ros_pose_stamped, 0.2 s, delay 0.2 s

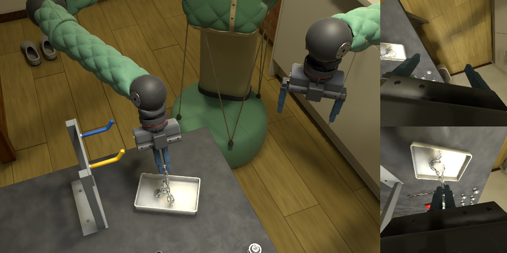R 934 7 127, 35 25 -90, -53 85 3, 7. L 802 327 286, 0 0 -100, 0 100 0, 110. Camera 1521 227 996, -64 -16 -75, -25 97 0
right_pose: {position: {x: 0.9339, y: 0.0071, z: 0.1274}, orientation: {x: -0.266, y: 0.939, z: 0.072, w: 0.206}}
right_gripper: {position: 0.0073}
left_pose: {position: {x: 0.8018, y: 0.3274, z: 0.2862}, orientation: {x: 0.000, y: -1.000, z: 0.000, w: 0.000}}
left_gripper: {position: 0.1100}

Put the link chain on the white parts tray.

right_pose: {position: {x: 0.9310, y: 0.0277, z: 0.0606}, orientation: {x: -0.266, y: 0.939, z: 0.073, w: 0.207}}
right_gripper: {position: 0.0004}
left_pose: {position: {x: 0.8014, y: 0.3275, z: 0.2850}, orientation: {x: 0.000, y: -1.000, z: 0.000, w: 0.001}}
